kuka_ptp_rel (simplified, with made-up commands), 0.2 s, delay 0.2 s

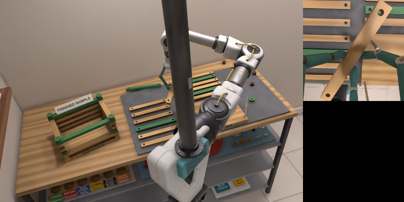R joints 106 84 -86 109 -84 104 -4, 406 -406 198, 1 0 -100, -87 -50 -1, 29, tips 0 -23 200, 17 11 199, -16 10 200. Torso joints 315. Base. Camera -364 437 1144, 56 -50 -66, -73 -68 -11

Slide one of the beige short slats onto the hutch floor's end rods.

PTP_REL {A1 0.74, A2 4.31, A3 0.27, A4 3.83, A5 0.89, A6 0.48, A7 -8.55}
GRIP(13.8)
SET_torso({t1 -3.1})
